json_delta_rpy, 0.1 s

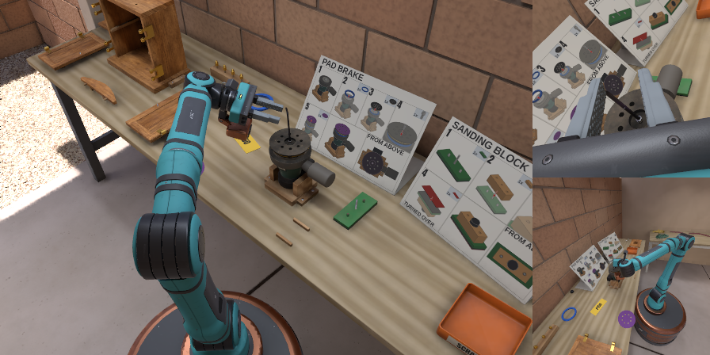R 479 57 300, 41 -87 -26, -91 -38 -18, 34. Base. Camera -327 -559 1084, 54 45 -71, 60 -80 -5

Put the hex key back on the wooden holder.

{"arm": {"position": {"x": -0.1, "y": 1.7, "z": -11.7}, "rotation": {"roll": -3.4, "pitch": 0.4, "yaw": 2.7}, "grip": 0.33}}
